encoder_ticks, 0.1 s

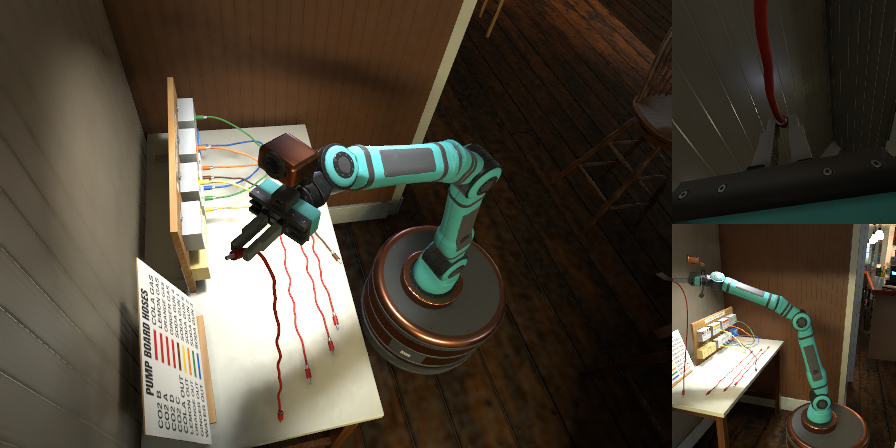R joints -14 10 59 56 28 -51, 864 297 671, 79 61 7, -61 79 0, 13. Camera 907 649 1229, -28 -52 -81, -94 31 12
1883,2163,2714,2684,2367,1472,13

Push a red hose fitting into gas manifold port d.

1920,2104,2848,2702,2336,1427,0
